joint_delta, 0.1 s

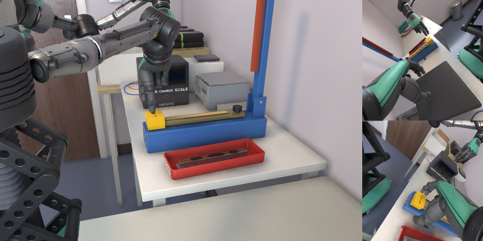R joints 73 64 -69 116 106 -67 -44, 405 -136 151, -1 -1 -100, 0 100 -1, 70, tips 15 4 124, 24 89 125, 6 89 125, -10 41 64, -22 40 58. L joints 61 44 -29 84 93 -102 -59, 513 239 221, 1 0 -100, -1 100 0, 54, tips 15 -12 124, 24 -81 125, 6 -82 125, -10 -40 66, -22 -39 60. Torso joints 259. Base. Camera 322 -802 406, 22 88 -42, 97 -25 -1

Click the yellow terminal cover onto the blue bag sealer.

R507569535526556464472499t500500500i500500500m500500500r500500502l500500500 L500500500499500500499499t500501500i500500500m500500500r500500499l500500500 B500500500
